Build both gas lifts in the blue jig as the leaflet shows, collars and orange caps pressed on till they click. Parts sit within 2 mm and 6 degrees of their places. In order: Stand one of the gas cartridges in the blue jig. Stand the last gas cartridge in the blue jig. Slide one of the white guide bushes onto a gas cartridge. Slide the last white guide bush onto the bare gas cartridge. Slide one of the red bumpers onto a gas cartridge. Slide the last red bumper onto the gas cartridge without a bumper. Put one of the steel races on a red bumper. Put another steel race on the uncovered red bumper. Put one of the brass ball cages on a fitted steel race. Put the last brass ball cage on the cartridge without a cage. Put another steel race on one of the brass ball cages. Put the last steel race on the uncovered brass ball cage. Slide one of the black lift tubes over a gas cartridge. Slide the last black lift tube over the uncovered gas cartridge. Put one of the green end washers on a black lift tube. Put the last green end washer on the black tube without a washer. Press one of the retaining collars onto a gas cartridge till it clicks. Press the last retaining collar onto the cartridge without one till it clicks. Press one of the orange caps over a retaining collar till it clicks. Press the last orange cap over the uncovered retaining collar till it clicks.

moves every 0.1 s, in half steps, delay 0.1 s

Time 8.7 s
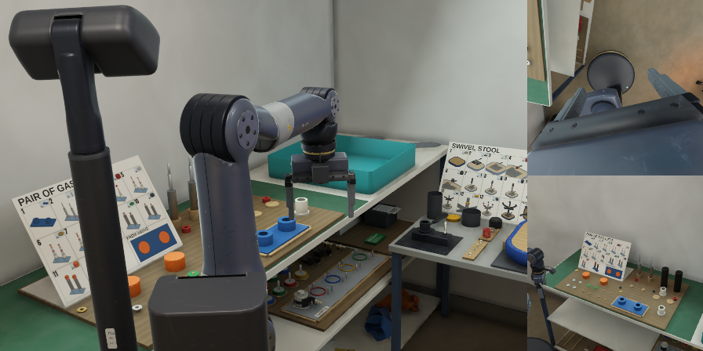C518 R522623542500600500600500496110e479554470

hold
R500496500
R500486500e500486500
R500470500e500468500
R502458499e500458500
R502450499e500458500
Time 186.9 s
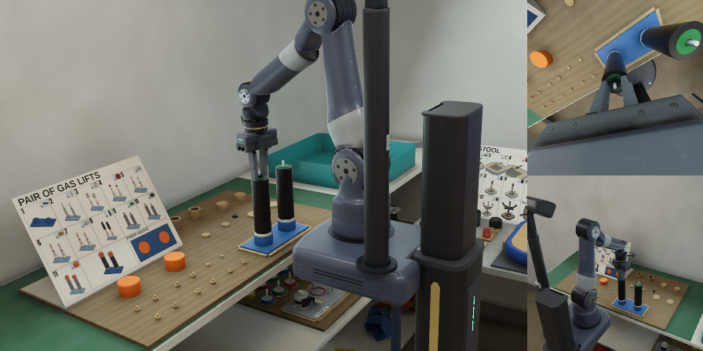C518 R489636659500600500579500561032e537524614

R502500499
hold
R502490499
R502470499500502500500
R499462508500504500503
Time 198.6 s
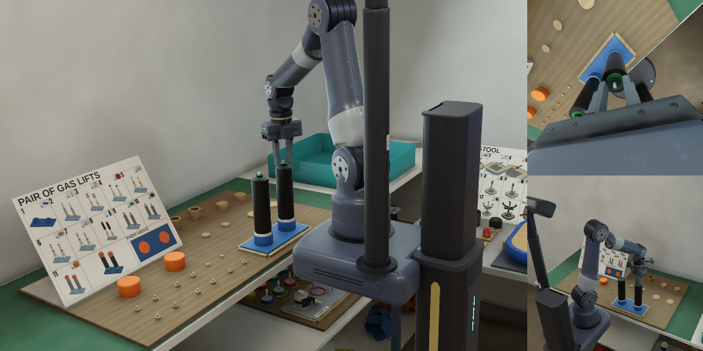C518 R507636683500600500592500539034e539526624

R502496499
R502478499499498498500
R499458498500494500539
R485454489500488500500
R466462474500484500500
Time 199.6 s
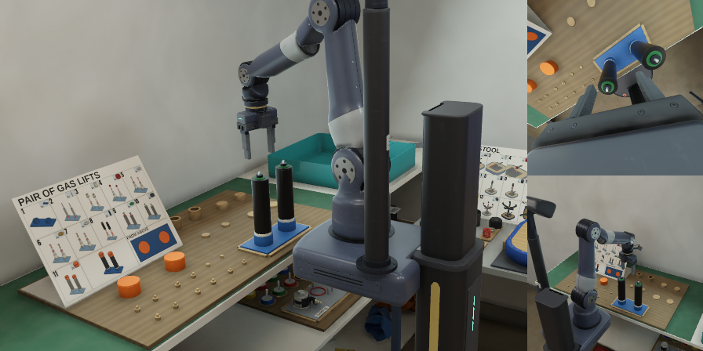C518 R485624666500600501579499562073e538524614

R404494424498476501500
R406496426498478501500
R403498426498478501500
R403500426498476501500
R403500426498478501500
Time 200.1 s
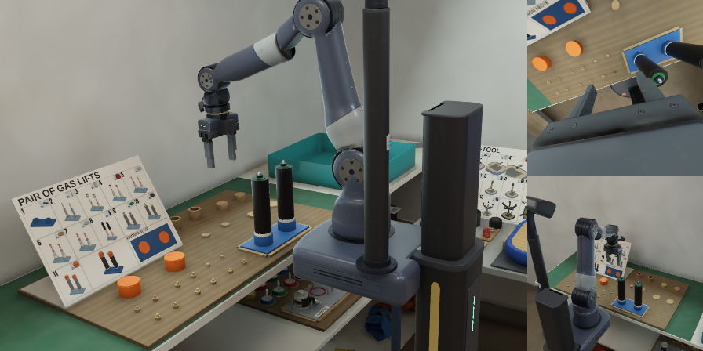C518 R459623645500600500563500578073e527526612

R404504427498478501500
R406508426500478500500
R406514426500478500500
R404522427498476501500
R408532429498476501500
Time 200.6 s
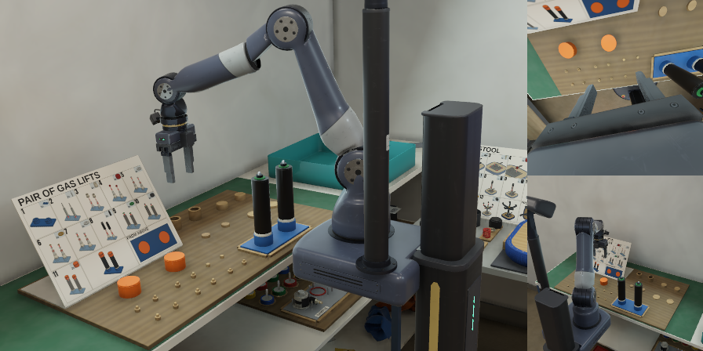C518 R433626625501600500545499589073e509533609

R411540432498478501500
R415552434500478503500
R420566440500478503500
R430582447498478501500
R440594456498480501500
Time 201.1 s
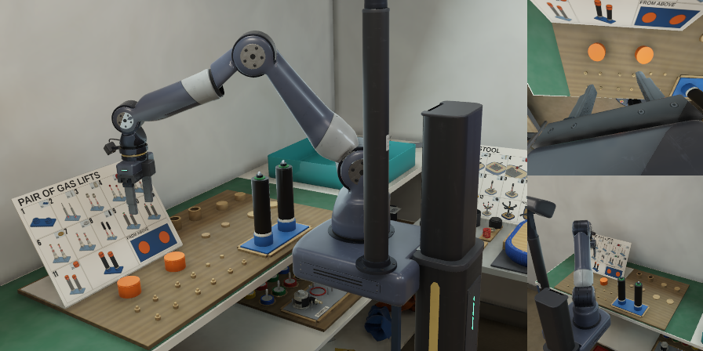C518 R411642608501600500526500597073e488548603

R453606464498484501500
R466610474500486503500
R480606483500488503500
R491590492498492501500
R497566497500496500500
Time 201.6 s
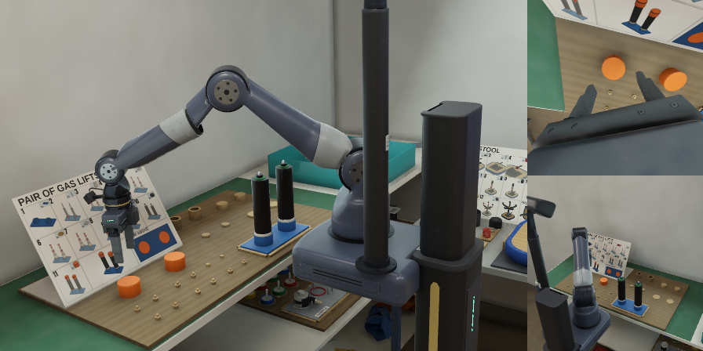C518 R402670601501600500514500599073e474565600

R500542500
R503520500500498503500
hold
hold
R501498502
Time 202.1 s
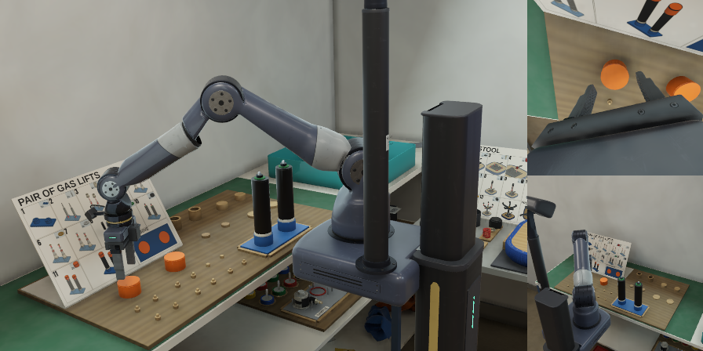C518 R402676601500600500512500599073e472568600

R501502502
R504522499
R506542498
R505552496
R503546497500500500500
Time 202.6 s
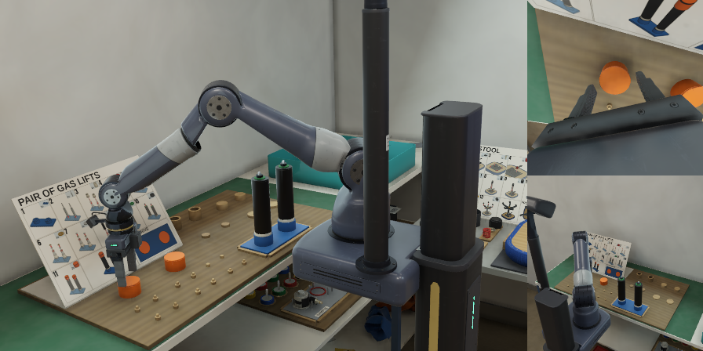C518 R402683600500600500513500599073e470573600

R503536500
R503522500500500500460
R503510500500500500460
R503500500500500500460
R501498502500500500460
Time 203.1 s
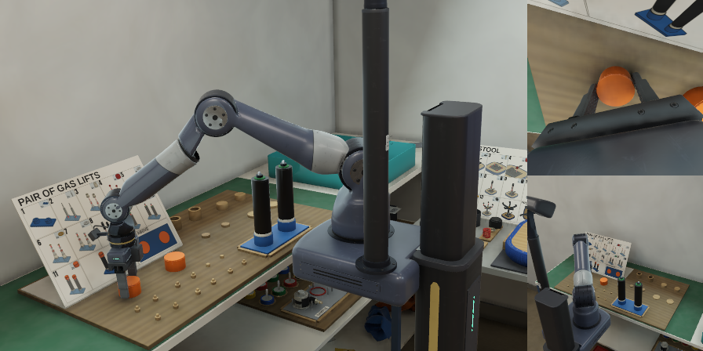C518 R403689600500600500513500599056e468577600

R501498502500500500490
R503498500500500500490
R503494500498500501490
R508474503498502501500
R516448512500504500500
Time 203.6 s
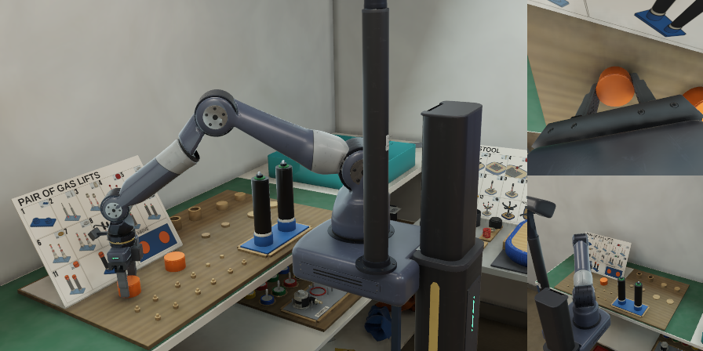C518 R403688601500600499513501599056e469575600

R531422523500506500500
R543404534500510500500
R551396537500514500500
R557394541502514499500
R561396545502516499500
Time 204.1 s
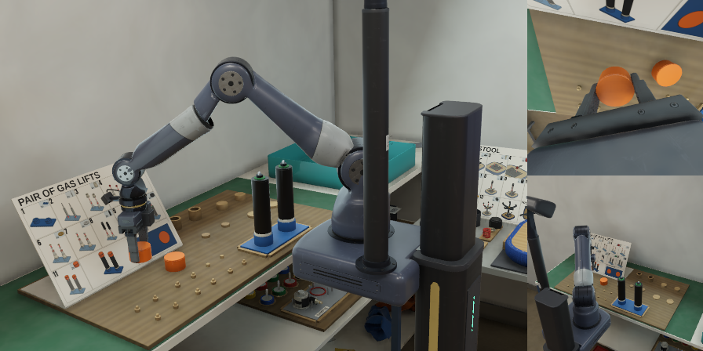C518 R414663609500600500523500597056e482554605

R561398548500516500500
R565402550500518500500
R569408551500518497500
R573414556500520497500
R577422560500522500500
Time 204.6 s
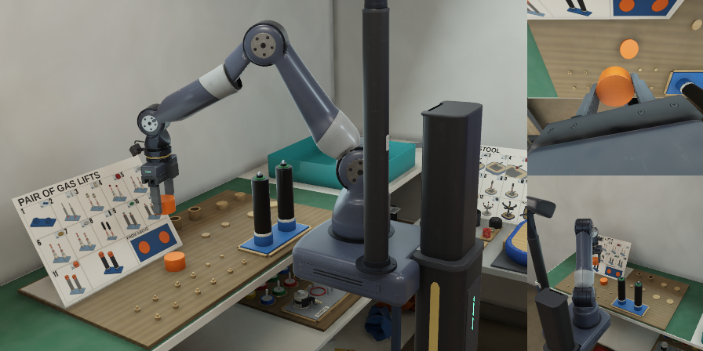C518 R431638623500600500539500592056e503536609

R582434563500524500500
R588444567502526499500
R590462570502526499500
R593478573500528500500
R596490576499530498500
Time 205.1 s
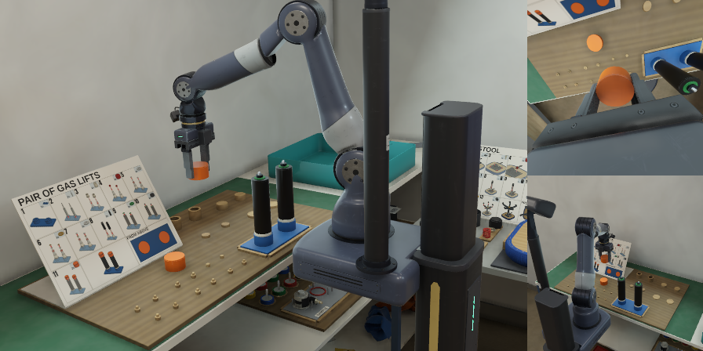C518 R454625641499600500560501580056e524527612

R594496574500528497500
R596502576502528499500
R596502576502528499500
R597504574502528499500
R597506574502528499500
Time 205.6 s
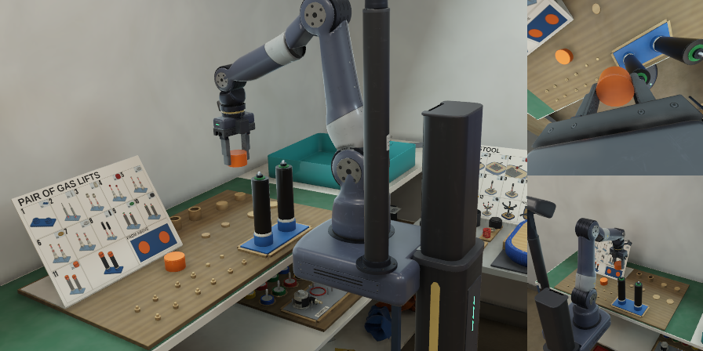C518 R480625661500600500579500562056e536524614

R596506576500526500500
R593506575500526500500
R583506568502522499500
R571508557502518499500
R554506543502514499500
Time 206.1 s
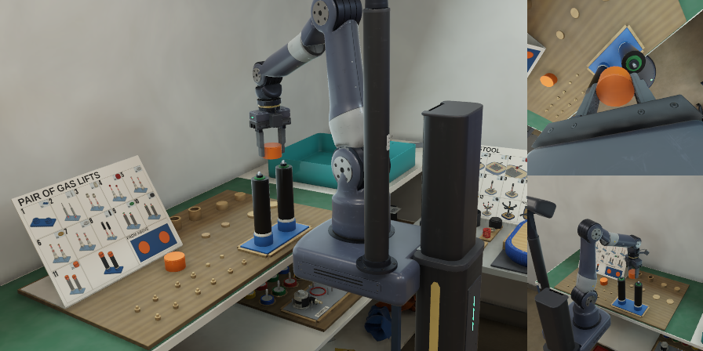C518 R503627679499600499590501543056e541524617

R536504529502510499500
R518502514
R505500506
hold
hold
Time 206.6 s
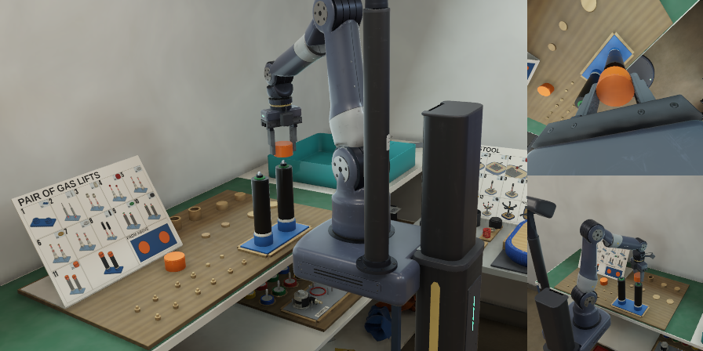C518 R507627683500600500592500539056e541525619

R500514500499500498500
R500530500496500498500
R498532501489500496500
R498524501481500493500
R500518503479500492500
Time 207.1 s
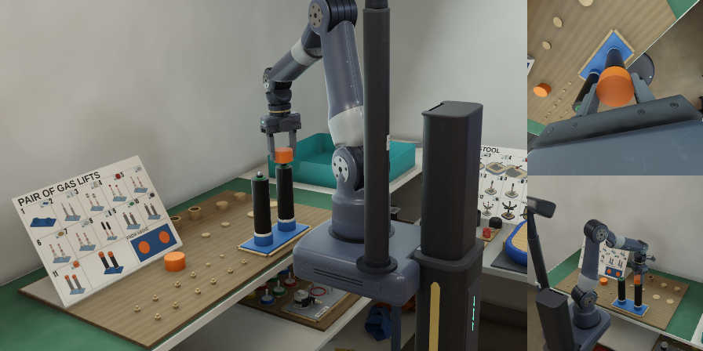C518 R507633683503600492592500539056e538527626

R500512503486500493500
R501510502492500497500
R502508499
R503506497
R503504495503500500500
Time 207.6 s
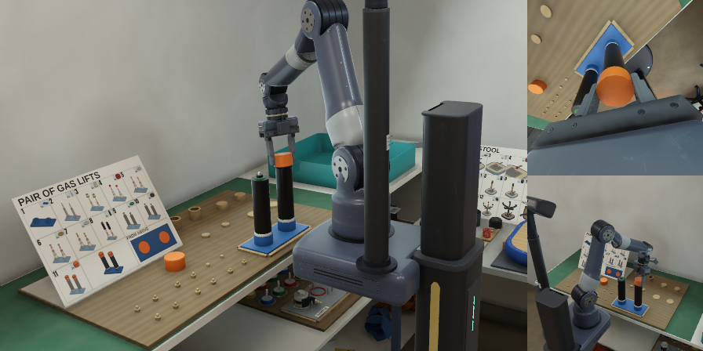C518 R507636684506599484592500539056e535529631

R502502496508500503500
R500504497514500507500
R502508499518500508500
R502510499521500508500
R502508499515500505500
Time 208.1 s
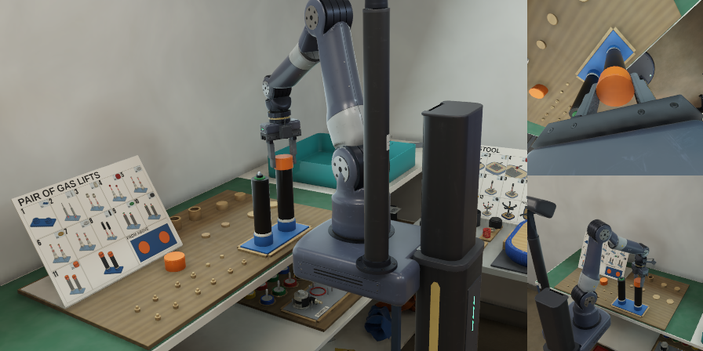C518 R507638683501600497592500539056e538527626

hold
hold
hold
R500502500
R500506500500500500510
R500506500500500500508
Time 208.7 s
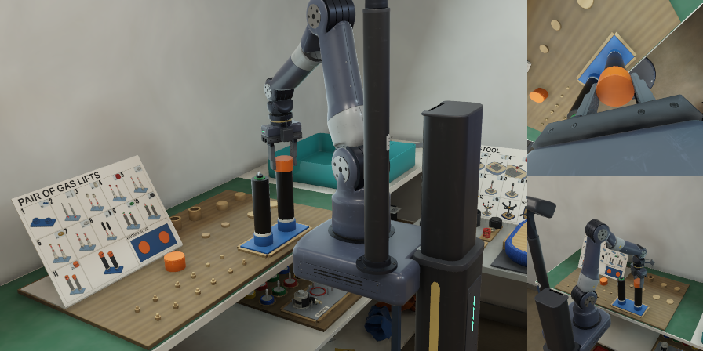C518 R507639683500600500592500539056e538527625

hold
hold
R502496499
R502480499
R502464499
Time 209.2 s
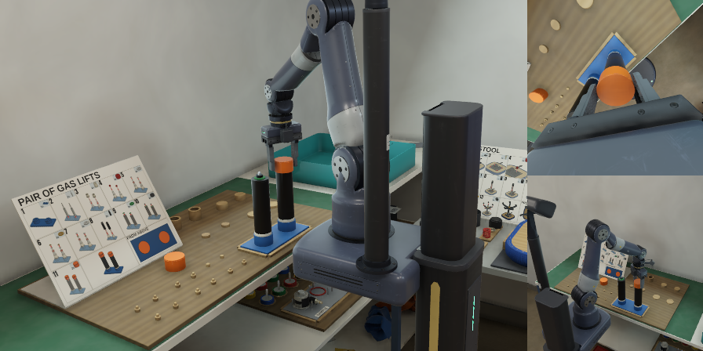C518 R507638683500600500592500539064e538526624

R502462499
R502470499
R502484499
R500494500
hold
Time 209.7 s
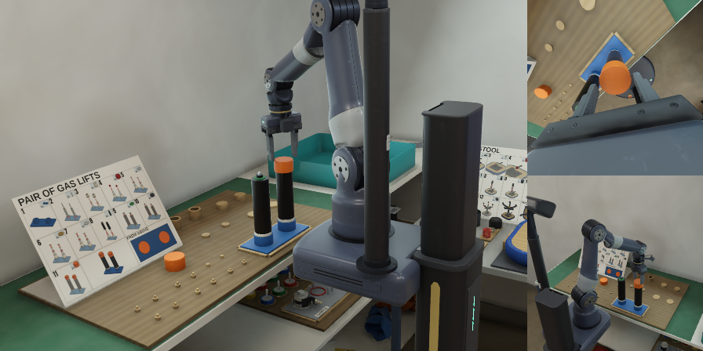C518 R507632683500600500592500539064e540525621

R501500502498500501472
hold
R502500499500500500500
hold
hold
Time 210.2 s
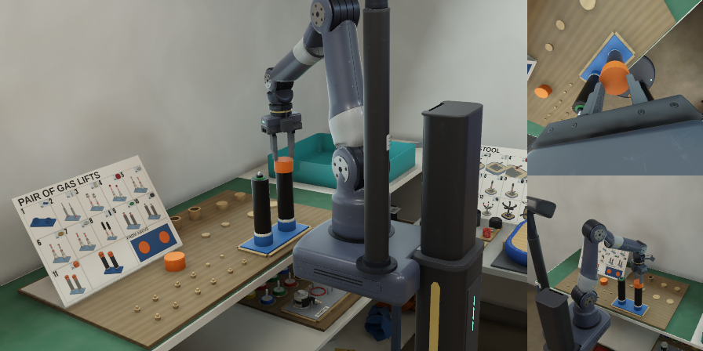C518 R507632683500600500592500539036e540525621

hold
hold
R502512499
R502524499
R503522500499500498500
hold
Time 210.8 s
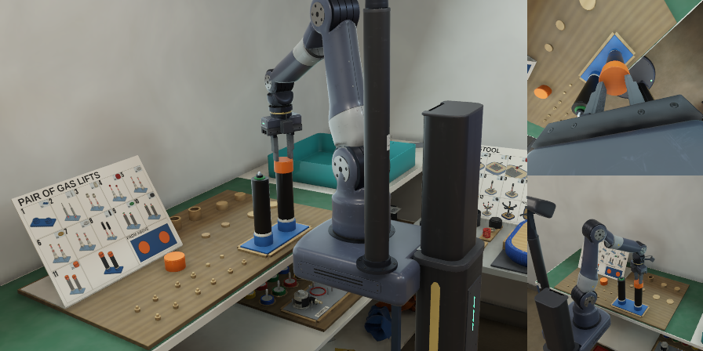C518 R507633683500600500592500539036e540525622

R502508499
R502496499500500500527
R500494500
hold
hold
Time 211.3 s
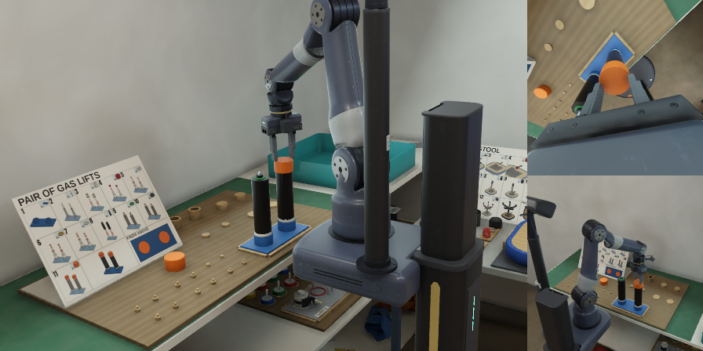C518 R507632683500600500592500539054e540525621

hold
hold
hold
R501512502
R501526502
R500528500
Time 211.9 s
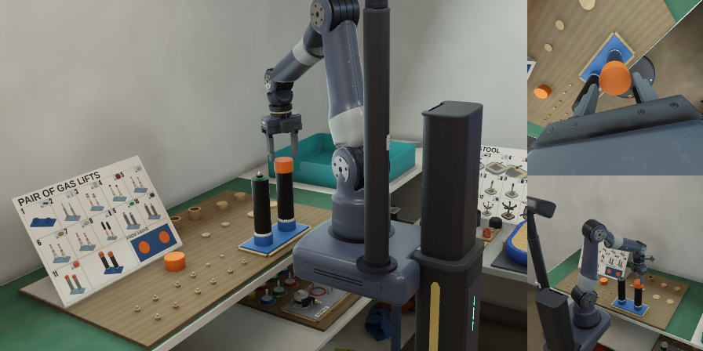C518 R507634683500600500592500539063e539526623

R502522499
R502512499
hold
hold
R500500500500500500486
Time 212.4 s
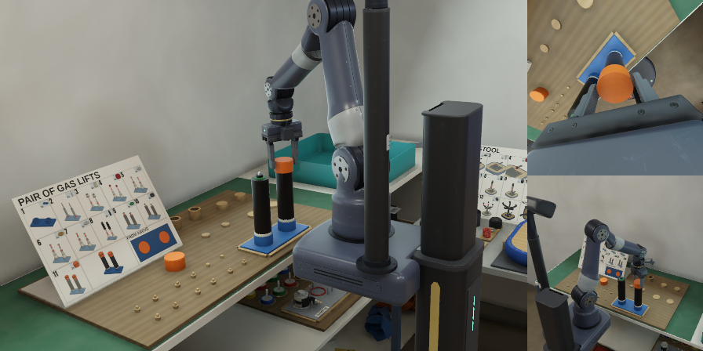C518 R507638683500600500592500539063e539526624

hold
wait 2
R502498499
R500496500500500500491
hold
R500496500
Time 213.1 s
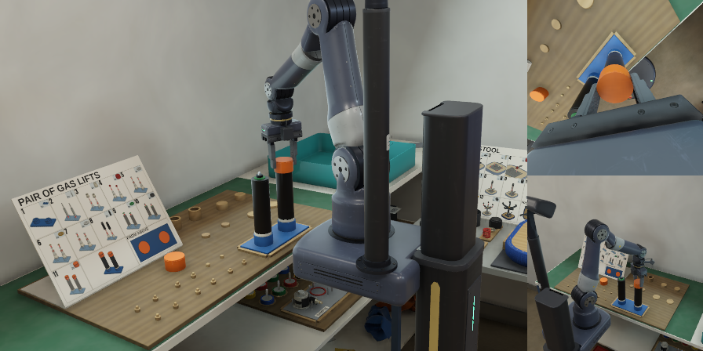C518 R507638683500600500592500539056e538526624

hold
hold
R502496499500500500515
hold
hold
hold
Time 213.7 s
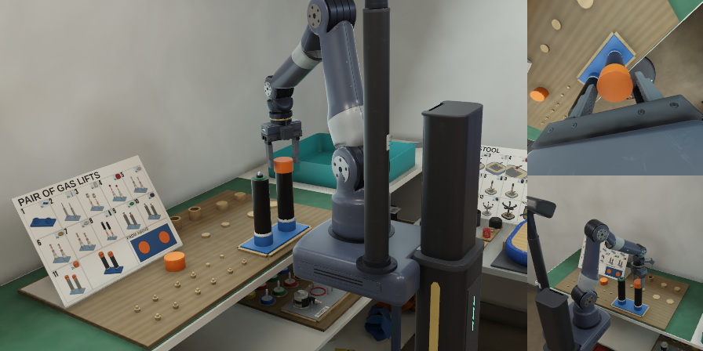C518 R507637683501600500592500539071e539526624

R500486500
R500462500
R491448492500496500500
R473454481500488500500
R448466468500480500503
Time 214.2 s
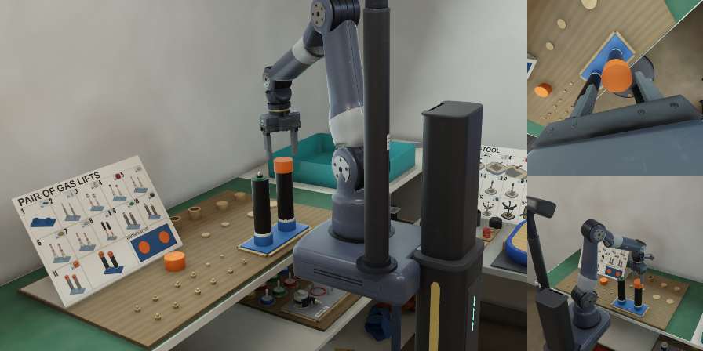C518 R505628681501600500590499543071e540525619

R422478454498476501500
R407488443498474501500
R402496440500474500500
R401498438500474500500
R401500438498474501500
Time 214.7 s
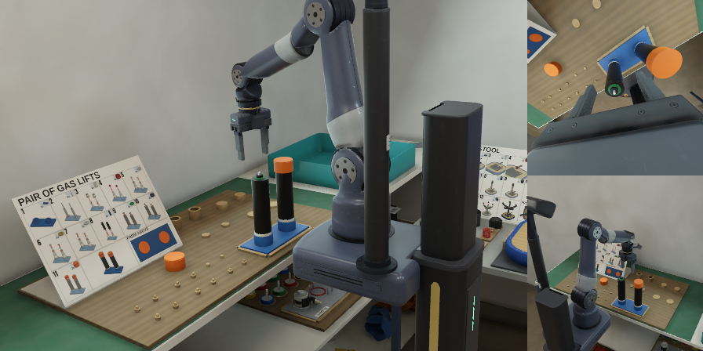C518 R480625666501600500578499563074e534525616

R399504440498476501500
R398508438500476503500
R401518438500476503500
R403530441498476501500
R409546444498476501500
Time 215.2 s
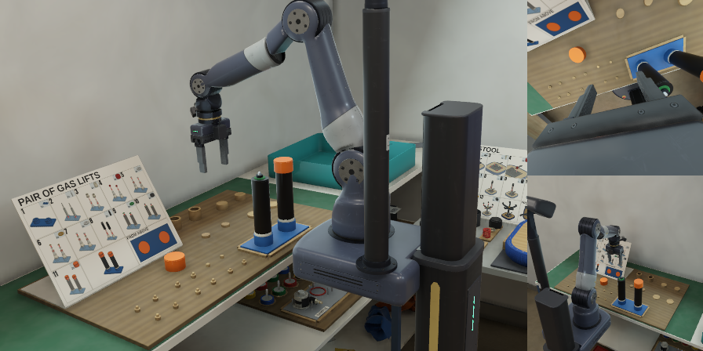C518 R453629650501600500562500579074e520529616

R414564448498476501500
R425578454498478501500
R434592462500482500500
R445602468501484502500
R455610473500486503500
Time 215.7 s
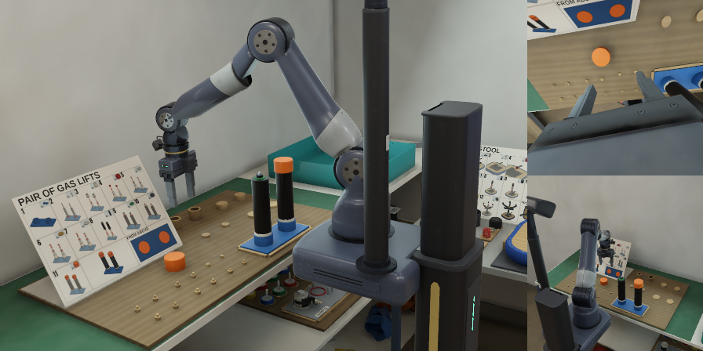C518 R434651638501600500546499589074e498541617

R467608478498488501500
R477598486498490501500
R486576491500494503500
R493552495500496503500
R497528500
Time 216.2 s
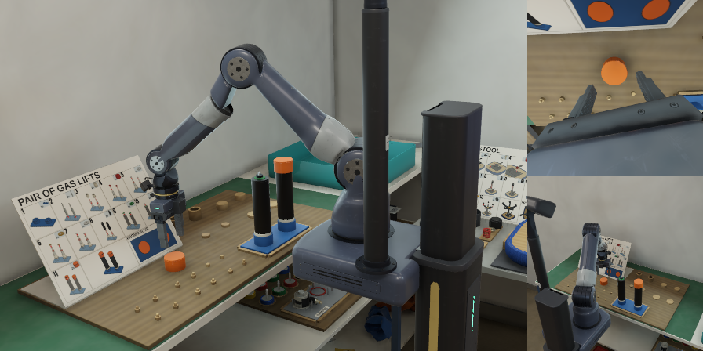C518 R427674634500600500538500592074e484554618

R500512500
R503502500
hold
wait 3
R504496502
hold
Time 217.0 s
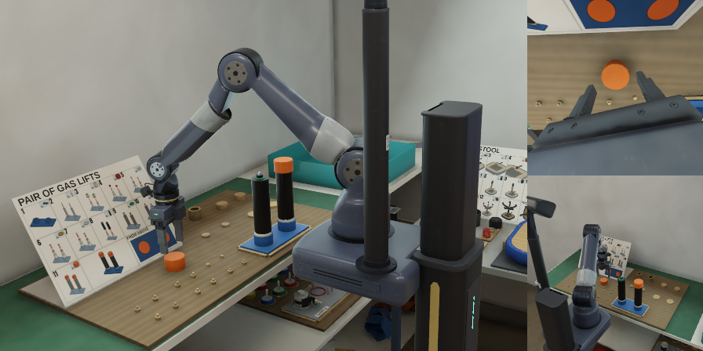C518 R427676634500600500538500592074e484555618

hold
hold
R504522499
R505546496
R505554496
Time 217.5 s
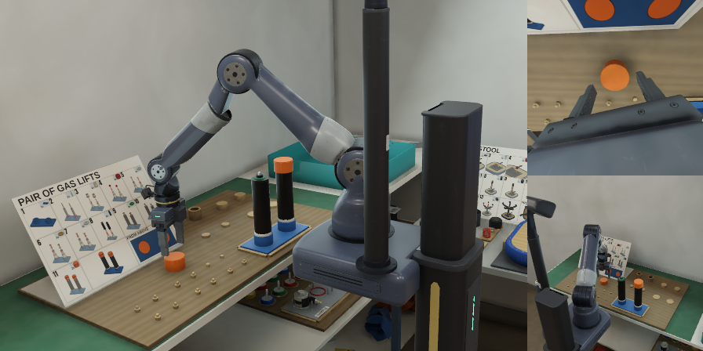C518 R428681633500600500538500592074e481558619

R504546499
R503536500
R501524502500500500460
R503510500500500500460
R503502500500500500460
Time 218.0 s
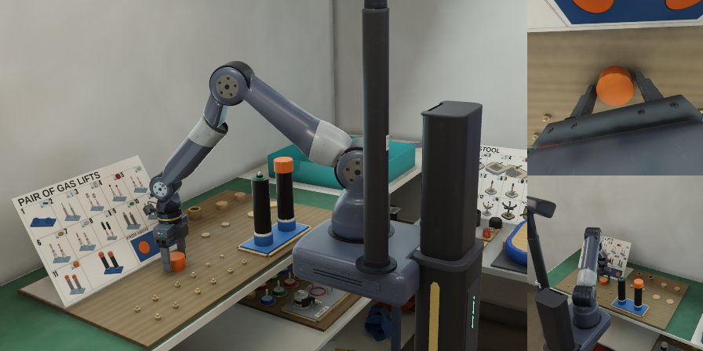C518 R428689633500600500538500592061e478563620

R503498500500500500460
R503498500500500500490
R503498500501500502490
R503494500501500502490
R506474500500500500500
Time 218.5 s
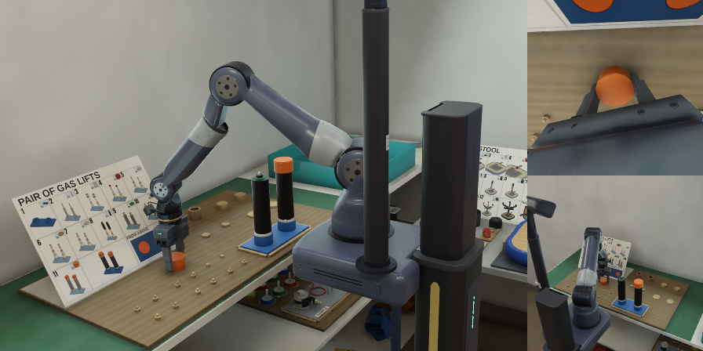C518 R428689633500600500538500592055e478563619

R511446504
R521416508500504500500
R529398512500506500500
R534384515500508500500
R539382517499508498500
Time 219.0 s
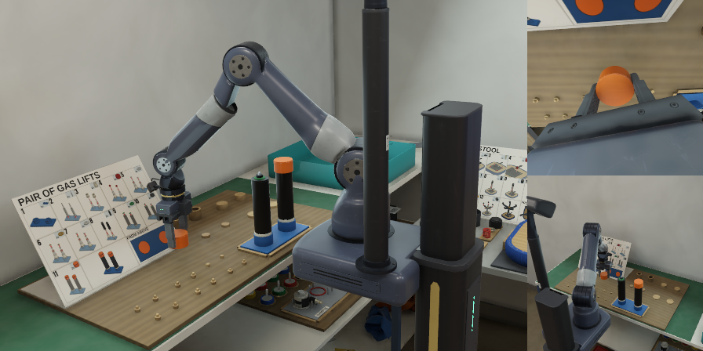C518 R433667636500600500542500591055e491548618

R543382516499510498500
R544386517500510500500
R550388520500512500500
R557392522502514499500
R569404527500516497500
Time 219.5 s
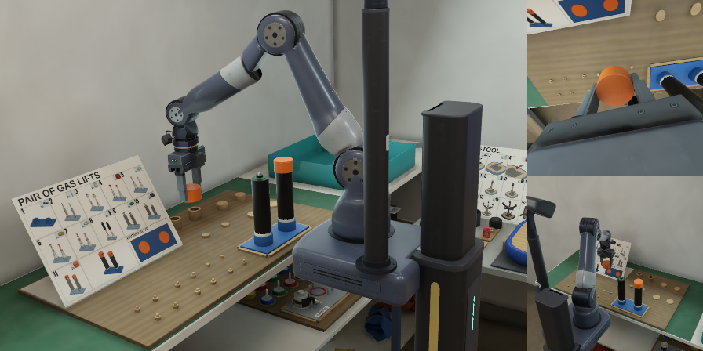C518 R445636641500600500551500586055e513532615

R579418532499518498500
R588450537500522500500
R597480540500526500500
R604498542500526500500
R605506544502526499500
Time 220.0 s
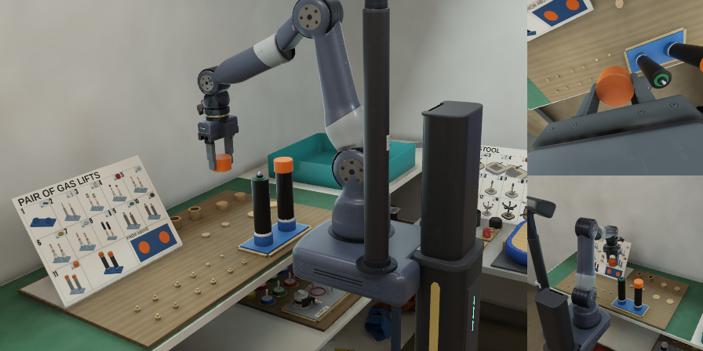C518 R470624651499600499568501573055e533525612

R597510540502524499500
R581510535500520497500
R562508525499514498500
R539508517500508500500
R518504508
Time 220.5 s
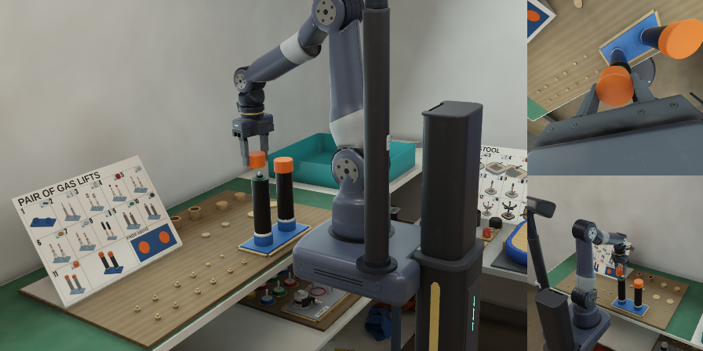C518 R489627659500600499579501562055e541523610

R505500503
hold
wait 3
R500502500
hold
hold
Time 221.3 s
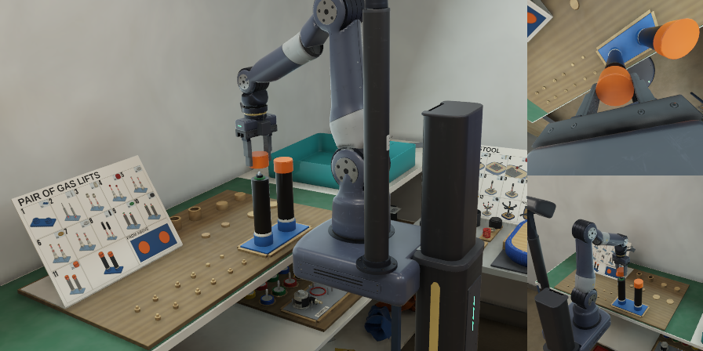C518 R489627659500600500579500561055e541523610

hold
R502514499499500498500
R502528499497500497500
R500532500491500492500
R498524501484500488500
R500516503484500488500
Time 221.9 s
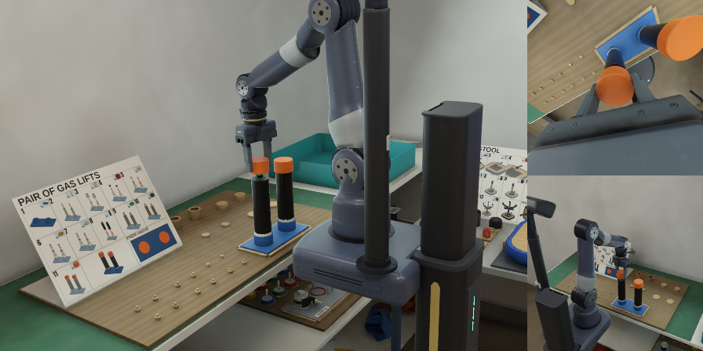C518 R489633659504600495579500561055e535525616

R501512502486500491500
R501510502
R501510502
R503506497500500500500
R505504496
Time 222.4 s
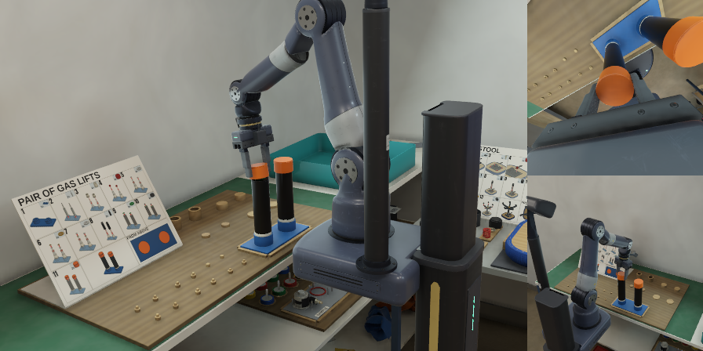C518 R489636659510599487579500561055e532526620

R503502497505500503500
R502504499511500509500
R502508499518500514500
R502512499519500515500
hold
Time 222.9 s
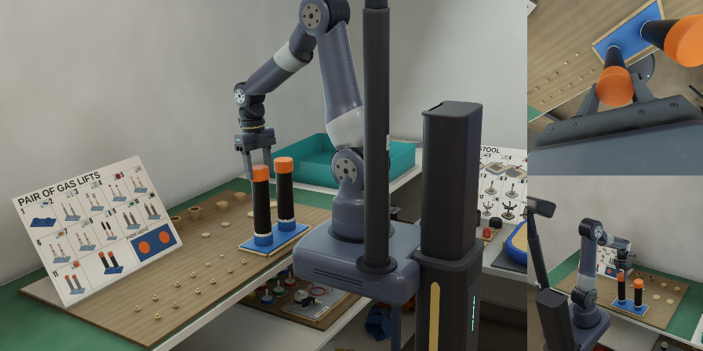C518 R489638659503600496579500561055e536525615

R500502500503500503500
hold
hold
R502502499
R502506499500500500510
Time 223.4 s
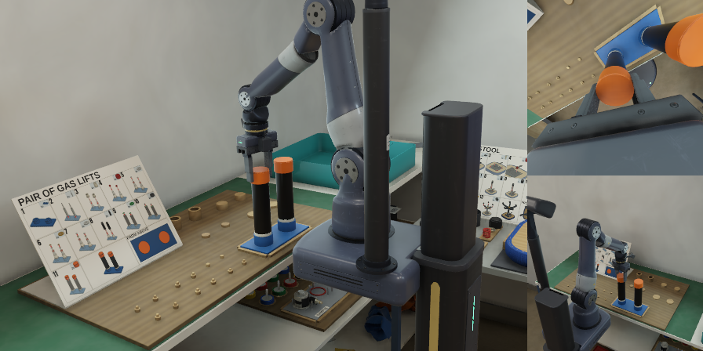C518 R489639659500600499579500561055e536525615

R501506502500500500509
R501502502
hold
R502496499
R502480499
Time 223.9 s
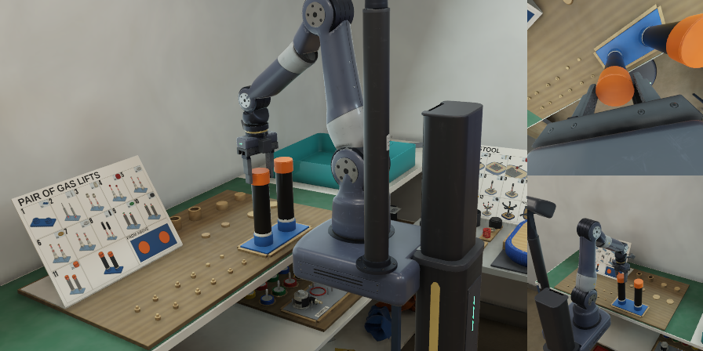C518 R489639659500600499579500561064e536525615

R500464500
R501462502
R501472502502500499500
R500484500
hold
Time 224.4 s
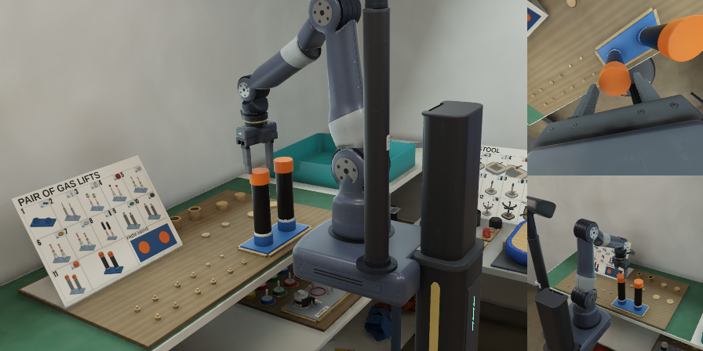C518 R489632659501600500579500561064e539524612

hold
R503500500500500500472
hold
hold
hold
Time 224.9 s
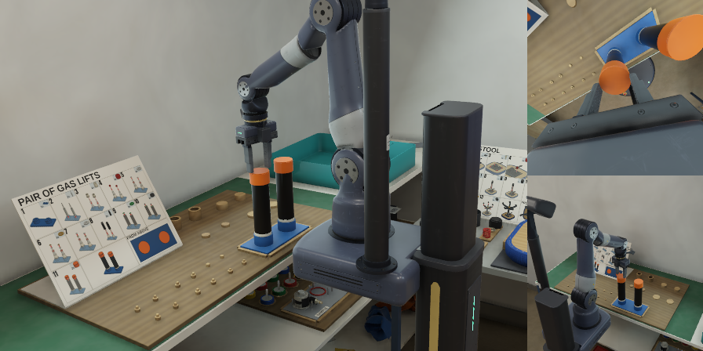C518 R489632659501600500579500561043e540524612

hold
hold
R500502500
R500514500
R503524500
R503522500
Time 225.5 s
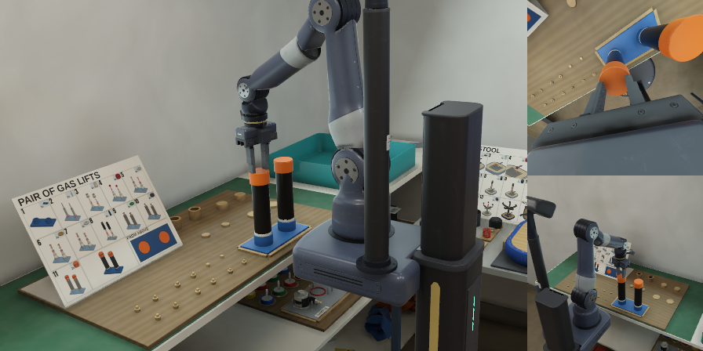C518 R489633659500600500579500561036e539524612

hold
R502510499
R502496499499500498527
R503494500
hold
